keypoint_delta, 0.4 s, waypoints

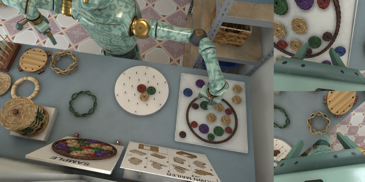R -497 859 701, 0 100 -1, -75 0 66, 110. L 376 1067 401, -1 100 0, -84 -1 55, 69. Base. Camera 1140, -1 92 40, 100 1 0

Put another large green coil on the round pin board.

R500500500 L518532497503501499502498497 B500500500
